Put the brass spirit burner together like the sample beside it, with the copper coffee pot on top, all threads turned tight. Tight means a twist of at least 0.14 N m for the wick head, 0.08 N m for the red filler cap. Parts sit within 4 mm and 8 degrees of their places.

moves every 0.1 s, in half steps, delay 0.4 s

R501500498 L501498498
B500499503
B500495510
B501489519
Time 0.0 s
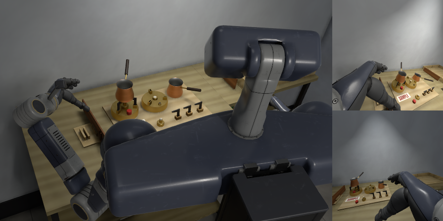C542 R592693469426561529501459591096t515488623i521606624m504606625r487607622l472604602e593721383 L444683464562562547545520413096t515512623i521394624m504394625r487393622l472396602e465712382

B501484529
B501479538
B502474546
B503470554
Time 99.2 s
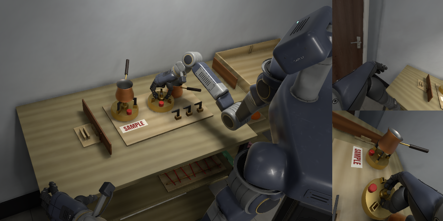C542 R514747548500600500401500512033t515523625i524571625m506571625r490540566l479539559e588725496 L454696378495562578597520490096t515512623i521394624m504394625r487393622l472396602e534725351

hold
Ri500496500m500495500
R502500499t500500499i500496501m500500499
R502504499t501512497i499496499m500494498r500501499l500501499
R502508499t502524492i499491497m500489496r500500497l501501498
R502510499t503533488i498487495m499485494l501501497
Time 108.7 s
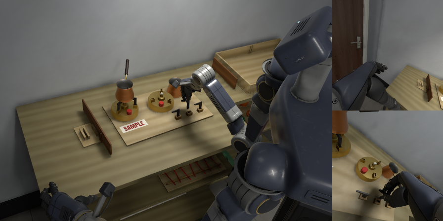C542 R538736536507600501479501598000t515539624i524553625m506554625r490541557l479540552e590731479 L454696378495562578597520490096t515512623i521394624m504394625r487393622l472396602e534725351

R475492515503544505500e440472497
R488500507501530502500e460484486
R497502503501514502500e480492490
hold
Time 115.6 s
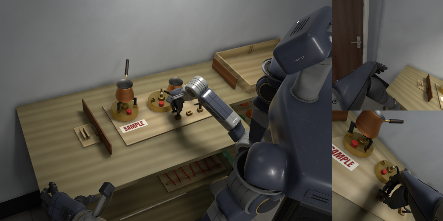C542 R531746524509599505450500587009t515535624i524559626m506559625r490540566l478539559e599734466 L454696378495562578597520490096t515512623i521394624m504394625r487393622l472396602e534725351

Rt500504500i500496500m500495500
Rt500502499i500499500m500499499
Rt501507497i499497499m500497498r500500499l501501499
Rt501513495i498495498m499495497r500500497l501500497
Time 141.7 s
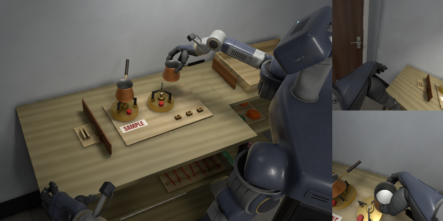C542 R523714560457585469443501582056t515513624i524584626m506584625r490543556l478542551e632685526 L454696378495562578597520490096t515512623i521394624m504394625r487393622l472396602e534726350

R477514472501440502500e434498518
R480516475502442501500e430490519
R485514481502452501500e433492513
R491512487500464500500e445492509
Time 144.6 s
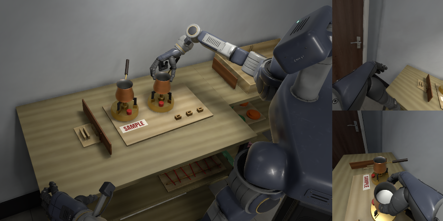C542 R514723549495585448400499508056t516513624i524583626m507583625r490543556l478542551e606687533 L454696378495562578597520490096t515512623i521394624m504394625r487393622l472396602e534725351

Rt500497500i500503500m500503500
Rt500497500i500504500m500504500
Rt500491500i500508500m500508500r500498502l500499502
Rt499491500r500499504l501498503
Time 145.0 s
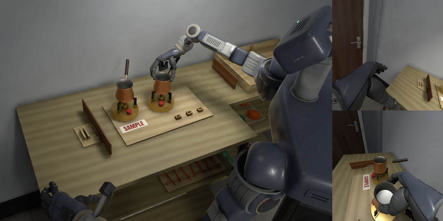C542 R514723549495585448400499508058t516512625i524584626m507584625r490543556l478542551e606687533 L454696378495562578597520490096t515512623i521394624m504394625r487393622l472396602e534725351

Rr500497505l501498506
Ri499501500r500499506l500500504
Rt500498500i499501500m500501501l500500503
R501488504t500497500i500503500m500503501r500501503l500500502
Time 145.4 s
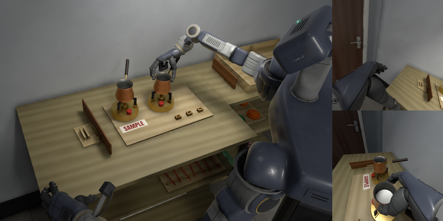C542 R514723549495585448400500508071t516505625i524591626m507591625r490542557l478541552e606687533 L454696378495562578597520490096t515512623i521394624m504394625r487393622l472396602e534725351

R502472513m500503500r500500502
R507456519r500500502l500500501
R513446519t500498500i500501500m500502500l500500501
R524434509
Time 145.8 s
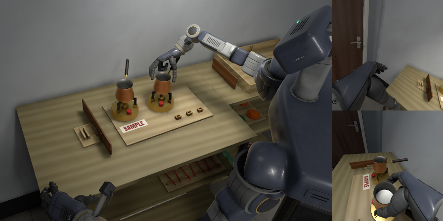C542 R514723550495585448400500508080t515500625i524594626m507594626r490540563l478540557e605686533 L454696378495562578597520490096t515512623i521394624m504394625r487393622l472396602e534725351

R540424498t500499500e531466509
R542430492l501499501
R534446491
R521468494
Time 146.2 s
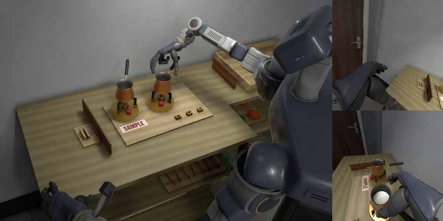C542 R516713554495585448400500508086t515497625i524597626m507597626r490540566l478540559e606681535 L454696378495562578597520490096t515512623i521394624m504394625r487393622l472396602e534725351

R507488496
hold
hold
hold
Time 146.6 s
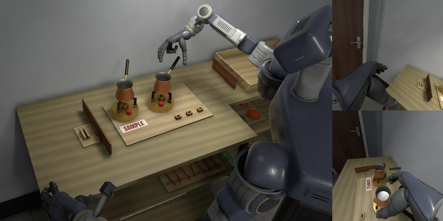C542 R523699553495585448400499508087t515496625i524597626m507598626r490540566l479539560e612676535 L454696378495562578597520490096t515512623i521394624m504394625r487393622l472396602e534725351

hold
hold
hold
hold
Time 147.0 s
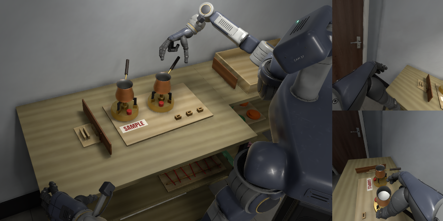C542 R524699553495585448400500508087t515496625i524597626m507598626r490540566l479539560e612676535 L454696378495562578597520490096t515512623i521394624m504394625r487393622l472396602e534725351

hold
hold
hold
hold
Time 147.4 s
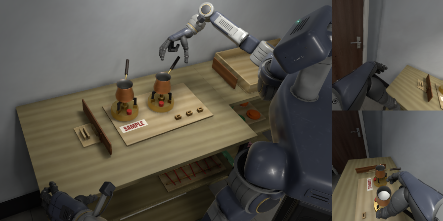C542 R524699553495585448400500508087t515496625i524597626m507598626r490540566l479539560e612676535 L454696378495562578597520490096t515512623i521394624m504394625r487393622l472396602e534725351

hold
hold
hold
hold
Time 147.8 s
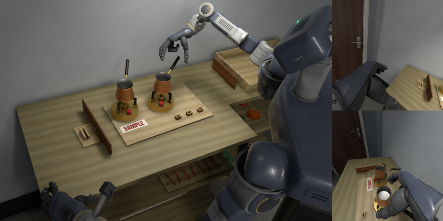C542 R524699553495585448400500508087t515496625i524597626m507598626r490540566l479539560e612676535 L454696378495562578597520490096t515512623i521394624m504394625r487393622l472396602e534725351

done
